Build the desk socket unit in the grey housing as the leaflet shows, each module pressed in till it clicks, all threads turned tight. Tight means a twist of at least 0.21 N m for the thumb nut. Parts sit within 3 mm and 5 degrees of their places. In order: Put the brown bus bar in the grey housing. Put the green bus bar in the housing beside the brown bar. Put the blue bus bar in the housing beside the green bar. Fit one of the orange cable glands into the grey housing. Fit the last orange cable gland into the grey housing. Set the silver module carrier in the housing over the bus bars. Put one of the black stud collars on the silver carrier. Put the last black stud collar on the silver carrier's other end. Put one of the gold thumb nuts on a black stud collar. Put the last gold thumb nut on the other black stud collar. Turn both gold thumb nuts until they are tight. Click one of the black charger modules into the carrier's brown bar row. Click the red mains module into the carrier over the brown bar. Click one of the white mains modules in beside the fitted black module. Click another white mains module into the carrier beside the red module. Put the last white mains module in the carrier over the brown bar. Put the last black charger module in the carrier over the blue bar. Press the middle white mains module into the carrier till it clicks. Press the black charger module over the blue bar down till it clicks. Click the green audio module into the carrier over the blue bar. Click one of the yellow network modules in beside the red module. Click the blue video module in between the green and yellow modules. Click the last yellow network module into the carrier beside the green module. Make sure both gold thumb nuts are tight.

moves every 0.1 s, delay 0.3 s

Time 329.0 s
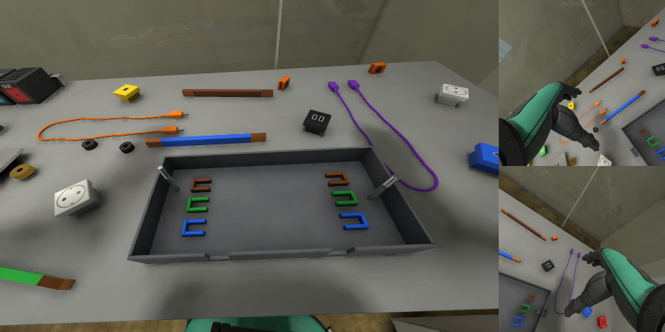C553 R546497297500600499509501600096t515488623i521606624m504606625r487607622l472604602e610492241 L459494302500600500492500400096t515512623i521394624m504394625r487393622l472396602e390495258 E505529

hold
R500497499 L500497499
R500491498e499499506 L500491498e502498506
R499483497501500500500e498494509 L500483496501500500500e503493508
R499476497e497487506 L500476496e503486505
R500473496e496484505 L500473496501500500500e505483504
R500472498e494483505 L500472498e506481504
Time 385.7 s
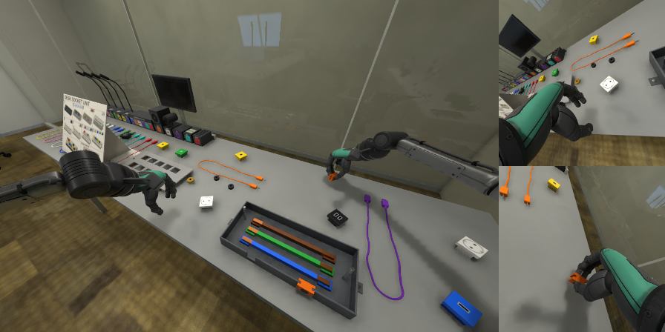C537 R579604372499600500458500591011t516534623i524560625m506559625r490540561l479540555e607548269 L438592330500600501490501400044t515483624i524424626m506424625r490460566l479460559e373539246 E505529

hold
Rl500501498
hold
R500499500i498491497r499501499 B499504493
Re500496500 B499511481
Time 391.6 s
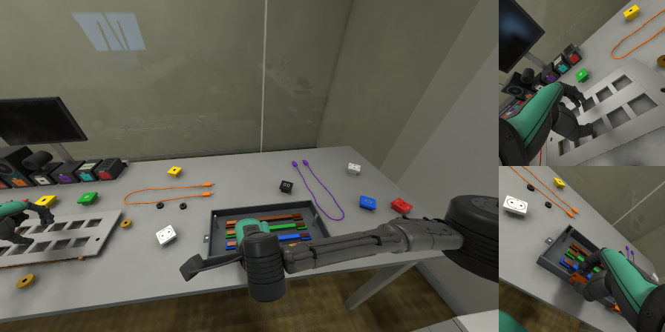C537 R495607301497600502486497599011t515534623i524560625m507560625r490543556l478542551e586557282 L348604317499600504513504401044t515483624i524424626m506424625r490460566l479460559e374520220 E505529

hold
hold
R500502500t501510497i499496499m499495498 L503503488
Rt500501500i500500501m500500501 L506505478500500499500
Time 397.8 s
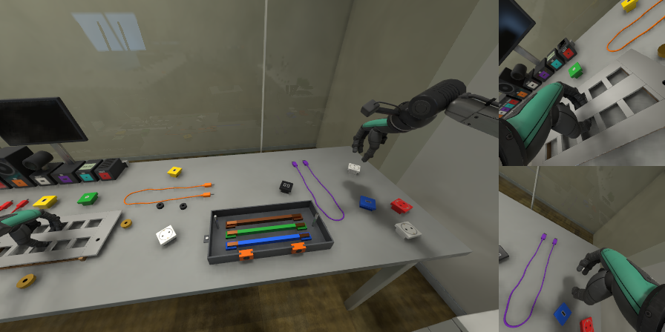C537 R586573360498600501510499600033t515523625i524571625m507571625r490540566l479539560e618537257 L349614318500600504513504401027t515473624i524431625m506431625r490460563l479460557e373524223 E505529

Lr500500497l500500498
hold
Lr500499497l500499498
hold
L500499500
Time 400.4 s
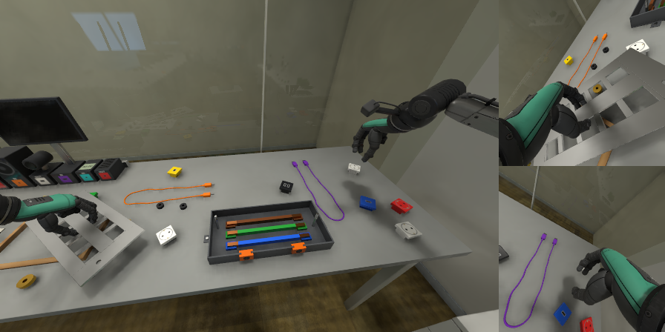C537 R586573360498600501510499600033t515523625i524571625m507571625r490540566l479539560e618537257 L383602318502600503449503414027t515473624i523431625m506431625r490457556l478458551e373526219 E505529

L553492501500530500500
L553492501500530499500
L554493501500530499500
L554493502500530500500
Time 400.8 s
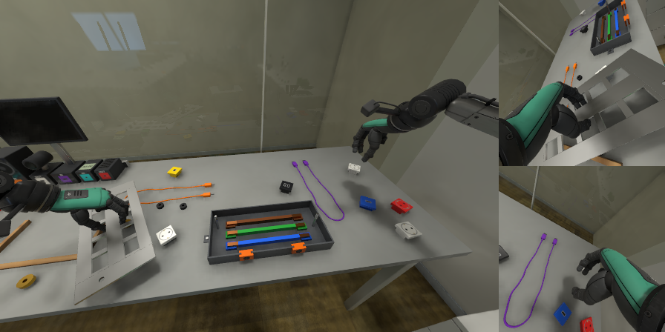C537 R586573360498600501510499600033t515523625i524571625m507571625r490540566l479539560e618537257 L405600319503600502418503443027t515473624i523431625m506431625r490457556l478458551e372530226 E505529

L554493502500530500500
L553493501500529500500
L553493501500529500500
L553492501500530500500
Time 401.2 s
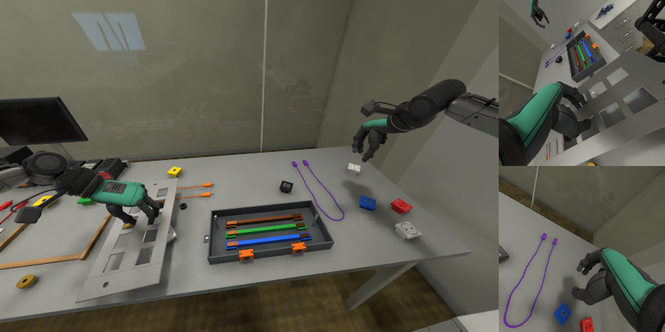C537 R586573360499600501510499600033t515523625i524571625m507571625r490540566l479539560e618537257 L427598320503600500402503483027t515473624i523431625m506431625r490457556l478458551e372535240 E505529

L554492502500530499500e525514552
L554493502500529499500e530512551
L554493501500529500500e536509551
L554493501500530500500e542508549
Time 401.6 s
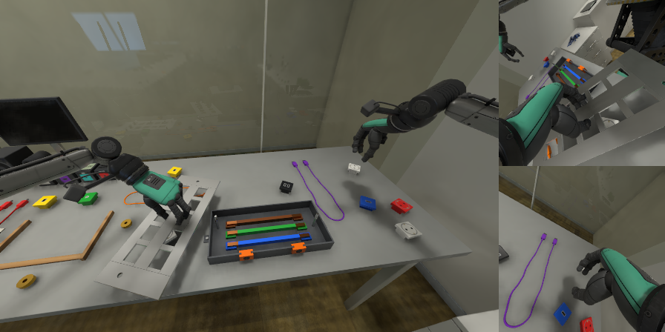C537 R586573360499600501510499600033t515523625i524571625m507571625r490540566l479539560e618537257 L448595320503600499403503525027t515473624i523431625m506431625r490457556l478458551e378543259 E505529

L553493501500530500500e548506547
L554493501500530500500e553504543
L554493501501529500500e558502539
L554493501501530500500e562499534
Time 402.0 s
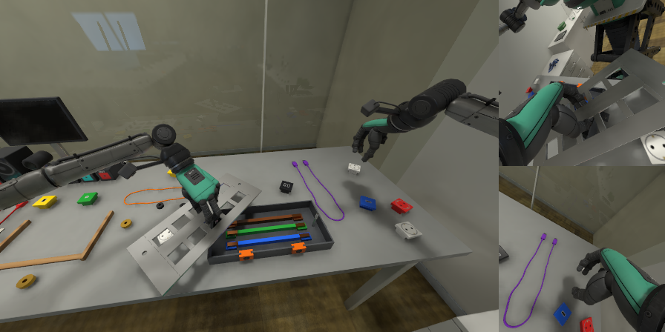C537 R586573360499600501510499600033t515523625i524571625m507571625r490540566l479539560e618537257 L470594321502600497422503563027t515473624i523431625m506431625r490457556l478458551e392548280 E505529

L554495500501530500500e567497529
L554500501501530500500e571497522
L551505501501528500500e570497514
L537513500500520500500e553501506
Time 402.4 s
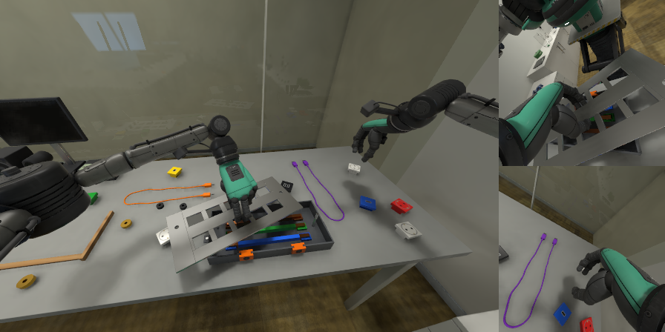C537 R586573360499600501510499600033t515523625i524571625m507571625r490540566l479539560e617537257 L492592322501600497455503589027t515473624i523431625m506431625r490457556l478458551e416549296 E505529

L521518499500511500500t504473491m500513495e531504501
L507513499
L501504500501501499500
hold
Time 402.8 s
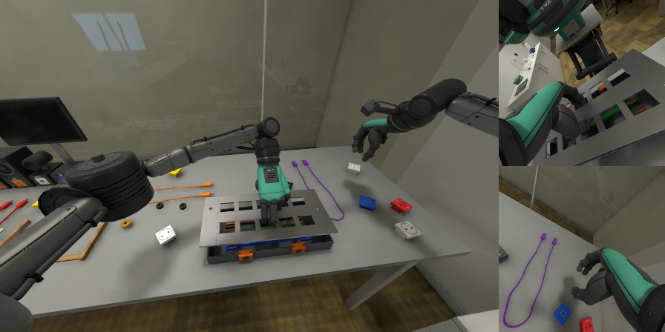C537 R586573360498600501510499600033t515523625i524571625m507571625r490540566l479539560e617537257 L510595322499600497488503599027t514473624i523431625m506431625r490457556l478458551e442548302 E505529

hold
L500500500500500498500
L499503501501499497500
L499505501
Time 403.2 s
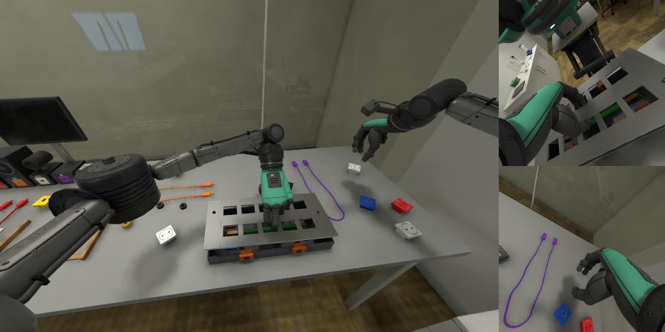C537 R586573360498600501510499600033t515523625i524571625m507571625r490540566l479539560e618537257 L511598322500600497490503599027t516473624i523431625m506431625r490457556l478458551e445549302 E505529

L500505500
L500506499
L500505499
L500503500
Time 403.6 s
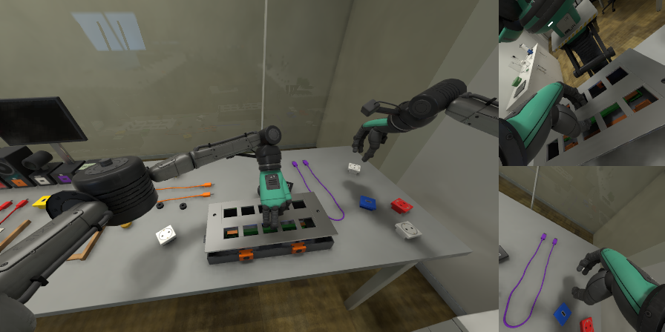C537 R586573360498600501510499600033t515523625i524571625m507571625r490540566l479539560e618537257 L511600323503600498489502599027t516473624i523431625m506431625r490457556l478458551e444550302 E505529

L500500500500500499500
hold
hold
L500502499499500501500
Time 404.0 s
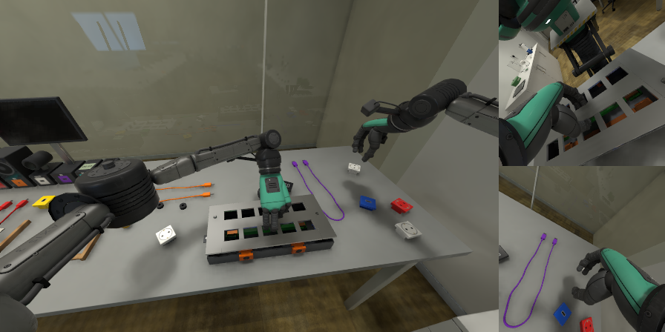C537 R586573360498600501510499600033t515523625i524571625m507571625r490540566l479539560e617537257 L511603323503600498489502599027t516473624i523431625m506431625r490457556l478458551e444551302 E505529

L500507499499500502500
L500508499
L501505500500500501500
L500504500
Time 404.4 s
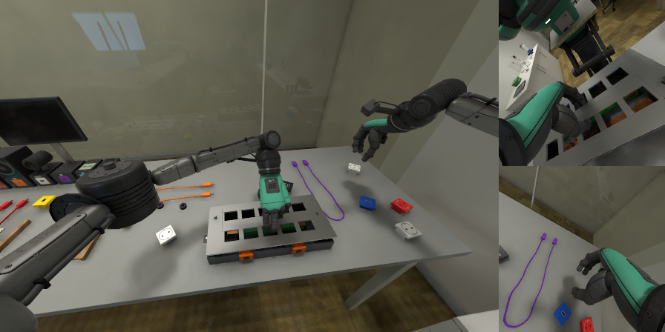C537 R586573360498600501510499600033t515523625i524571625m507571625r490540566l479539560e618537257 L511604323503600497489503599027t516473624i523431625m506431625r490457556l478458551e444552302 E505529

L500503499
hold
L500499500
hold
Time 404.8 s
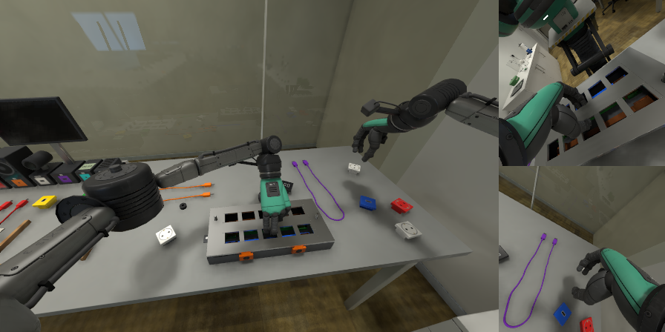C537 R586573360498600501510499600033t515523625i524571625m507571625r490540566l479539560e617537257 L511607323501600497489503599027t516473624i523431625m506431625r490457556l478458551e446553301 E505529

hold
L500499499t501479493i499511497m500510496
Lt500493498i500504499m500503499
Lt500501500i500499500m500499500
Lt500501500i500499500m500499500
Lt500501500i500498500m500498500
Lt500501500i500498500m500498500
L500498500t500506500i500494500m500495500r500501501l500501501
L499494500t500507500i500495500r500503503
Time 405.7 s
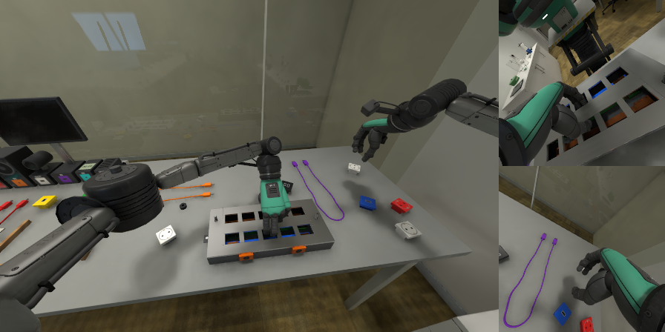C537 R586573360498600501510499600033t515523625i524571625m507571625r490540566l479539560e617537257 L511607323501600497489503599032t516476624i523429625m506429625r490457556l478458551e446554301 E505529

L497484500501499500500t500505500i500498500r500502506l500501504
L492474502502496501500t499496500i500503500m500503500r500501509l501502508
L475469506502488501500i500505500m500505500e467485501
L456470511501479501500t500499500i500502500m500501500e448486497
L442481515501473501500t501494499i500503500m500502499e436492489
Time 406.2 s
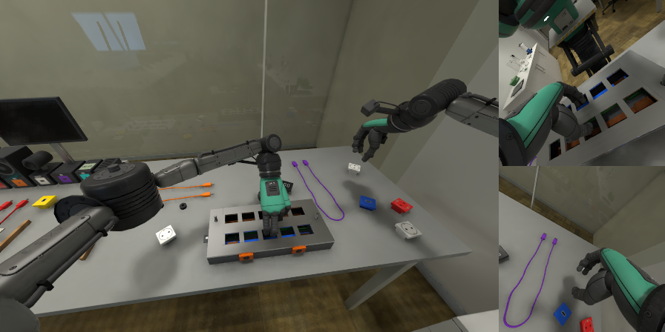C537 R586573360498600501510499600033t515523625i524571625m507571625r490540566l479539560e617537257 L511604323501600498489503599043t516482624i523424625m506425625r490460559l478459552e445552301 E505529

L436492517500470501500t500499500m500501500e436498482
L435501517500469500500t500493499i500503500m500504500r500500499e439501476
L436505517500469500500t501487497i500506499m500507499r500500497l500499498e444501472
L436507517500469500500t500502500i500499500m500500501r500500501l500500501e450500470
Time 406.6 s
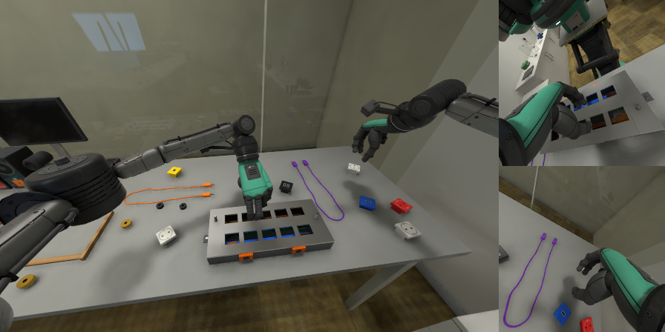C537 R586573360498600501510499600033t515523625i524571625m507571625r490540566l479539560e617537257 L496594327500600501464499593035t515478624i523428625m506428625r490460566l479461559e426548300 E505529

L436507517500469500500i500498500m500498500r500500501l500500501e456499469
L436507518500469500500e462497469
L436507518500470500500e468496470
L436508517500470500500m500499500
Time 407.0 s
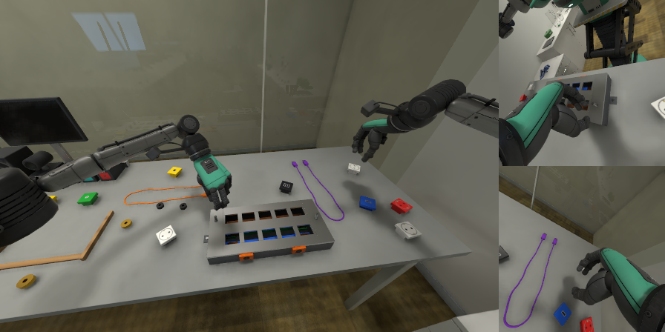C537 R586573360498600501510499600033t515523625i524571625m507571625r490540566l479539560e617537257 L469595334500600501427499569020t516468623i523433625m506433625r490460565l479461558e403548289 E505529

L436508517500469500500
L438509517500470500500
L442510516500472500500
L457514511500479501500
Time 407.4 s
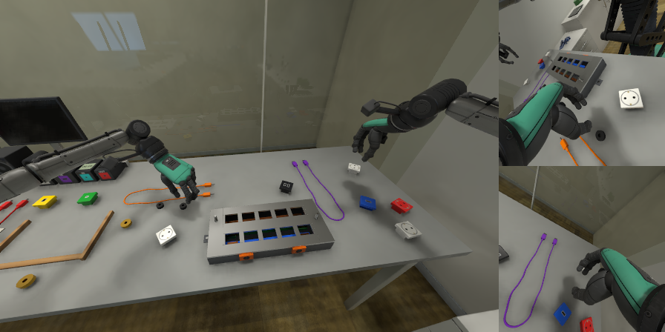C537 R586573360498600501510499600033t515523625i524571625m507571625r490540566l479539560e618537257 L443598341500600500405500531032t515477624i523430625m506430625r490460566l478461560e389547277 E505529

L473516507501487501500
L488512503
hold
L501500500500500500500
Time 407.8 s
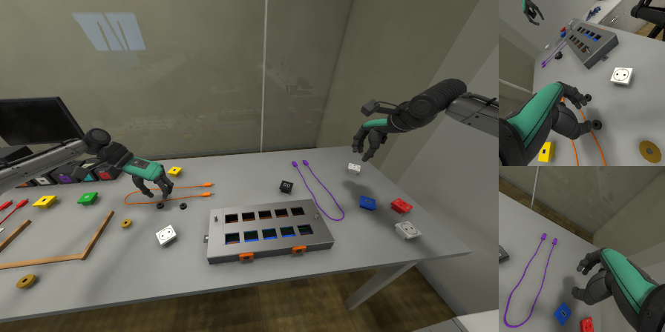C537 R586573360498600501510499600033t515523625i524571625m507571625r490540566l479539560e618537257 L420602348500600500400500493032t515477624i523430625m506430625r490460566l478461560e383547268 E505529

hold
L501501500
L501510499
L502518499499500500500
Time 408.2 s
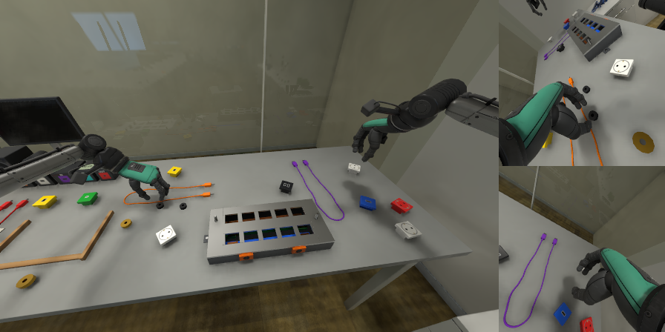C537 R586573360498600501510499600033t515523625i524571625m507571625r490540566l479539560e617537257 L417606348500600500401500488032t515477624i523430625m506430625r490460566l478461560e383547268 E505529

L501520499e503503504
L500517500
L500514500
L501512499
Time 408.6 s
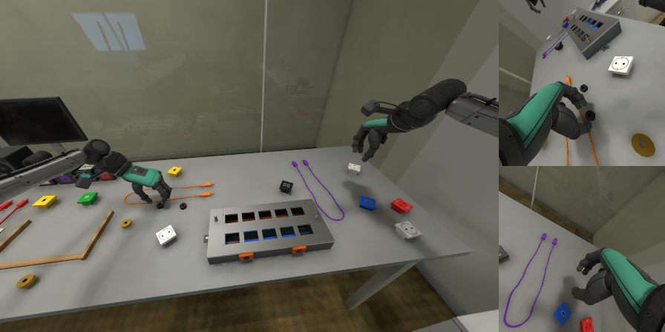C537 R586573360498600501510499600033t515523625i524571625m507571625r490540566l479539560e618537257 L417610348500600499401500488032t515477624i523430625m506430625r490460566l478461560e383548268 E505529

L500507499
hold
hold
Lt500498500
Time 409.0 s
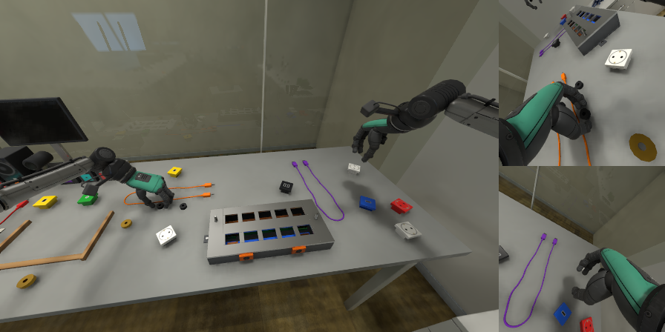C537 R586573360498600501510499600033t515523625i524571625m507571625r490540566l479539560e617538257 L417616348500600499401500488032t515477624i523430625m506430625r490460566l478461560e384550269 E505529

Lt501490498i500504499m500504499r500500498l501500498
L500502500t501482496i499508499m500508498r500500497
L500500500t502480495i499510498m500509497r500500497l501500497
Lt501486496i499509498m500508498r500500497l501500497
Lt501488496i499509498m500508498r500500497
Lt500490497i499508498m500506498r500500497l500500498
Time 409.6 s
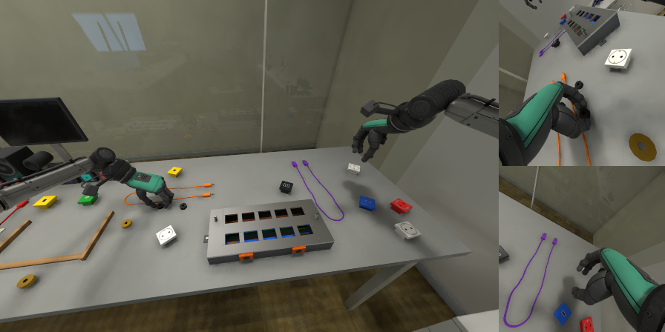C537 R586573360498600501510499600033t515523625i524571625m507571625r490540566l479539560e617538258 L417616348500600499401500488021t516468622i523433624m506433624r490460564l479461558e384550269 E505529

L500498500t500493498i500506499m500504499r500500497l500500498
L500491500l500500498
L500483500r500499497l500499498
L500479500t501490498i499507499m499506499l500499498
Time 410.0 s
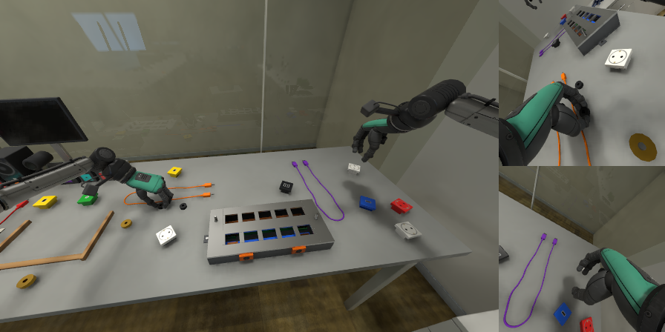C537 R586573360498600501510499600033t515523625i524571625m507571625r490540566l479539560e617537257 L417616348500600499401500488016t516466622i523435625m506435624r490460561l479461555e384550269 E505529

L500480500
L500487500
Lt501488496i499508498m500506498r500499499l500499499
hold
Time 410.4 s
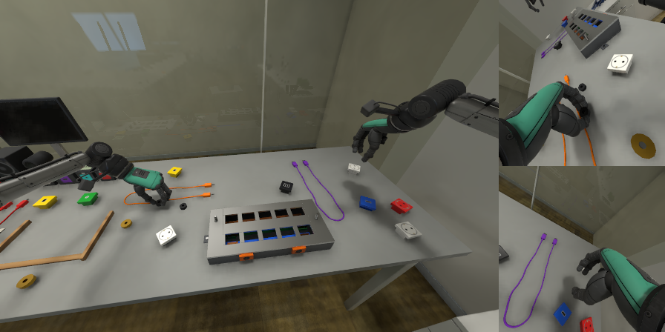C537 R586573360498600501510499600033t515523625i524571625m507571625r490540566l479539560e618537257 L417611348500600499401500488017t516467623i524435625m506436624r490459558l479460552e383548268 E505529

hold
L511497495t500490497i499507498r499498499l500499500
L524493489m500505498
L539489483500499499500i499506498
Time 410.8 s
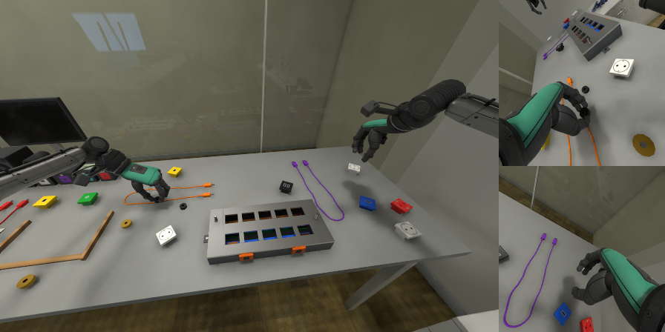C537 R586573360498600501510499600033t515523625i524571625m507571625r490540566l479539560e617537257 L417607348500600499401500488016t516467623i524436625m506436625r490459557l478459551e383548268 E505529

L549486480
L555484478e496493495
L557483477500500499500t501488496i499507498m500506498
L557484476t501487496i499508498
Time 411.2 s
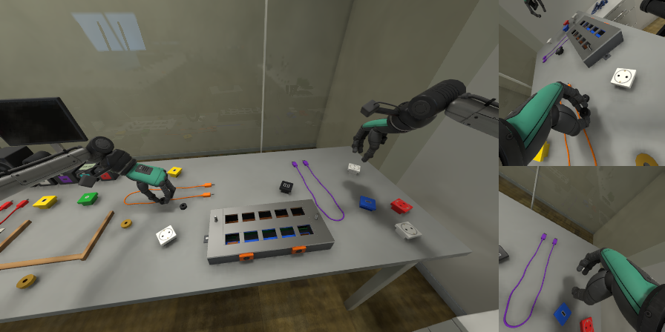C537 R586573360498600501510499600033t515523625i524571625m507571625r490540566l479539560e618537257 L426605345500600499401500488016t516467623i524436625m506436625r490457556l478458551e382547266 E505529

L557484476500500498500
L555486477
L551489478t501488496i499507498
L540498483t501489497
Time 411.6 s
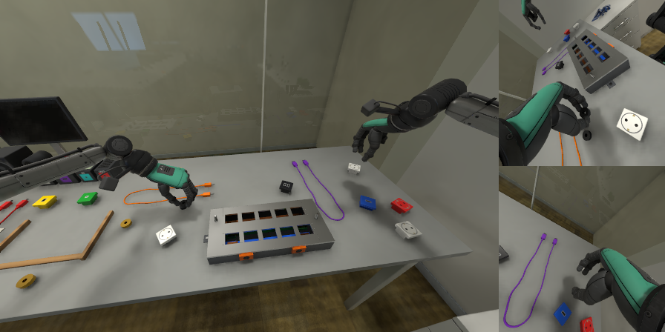C537 R586573360498600501510499600033t515523625i524571625m507571625r490540566l479539560e617537257 L449598335501600499401500487016t516467623i524436625m506437625r490457556l478458551e381545265 E505529

L526506490500500499500i499506498m500505498e505500508
L511507495e503500504
hold
Lt501489497
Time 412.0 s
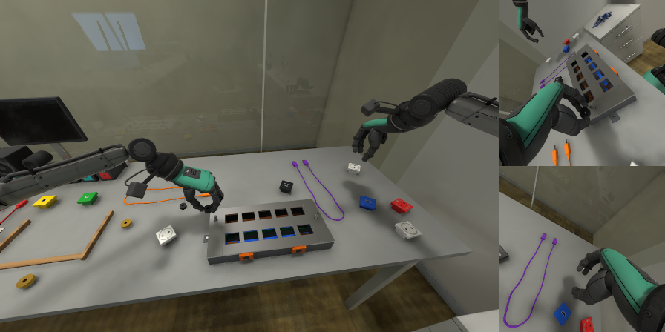C537 R586573360498600501510499600033t515523625i524571625m507571625r490540566l479539560e617537257 L469595327502600500401501487016t516467623i524436625m506437625r490457556l478458551e384546270 E505529

L500500500t501490497i499505499m500504499
hold
L500502500
L499505500t501492498
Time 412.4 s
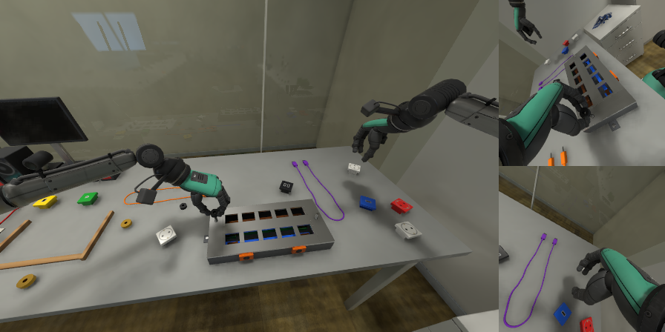C537 R586573360498600501510499600033t515523625i524571625m507571625r490540566l479539560e618537257 L472596326502600499401502487016t516467624i524436625m506437625r490457556l478458551e384546271 E505529

L499509500
L499511500t501493498i499505499m500504499
L500514500t501494499i499504499m500503499
L500516500t500495499m500502499r500500501
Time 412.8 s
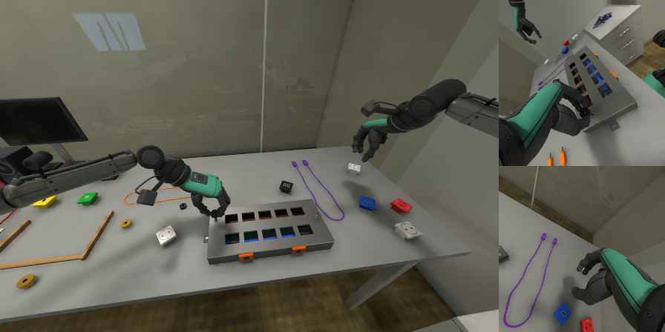C537 R586573360498600501510499600033t515523625i524571625m507571625r490540566l479539560e617537257 L472598326502600499401502487017t516467624i524435625m506436625r490457556l478458551e384546271 E505529

L500511500t500496499l501501501
Lt500497499i500503499m500501499r500501502l501501502
Lr500501502
L500500499r500501502l500501502
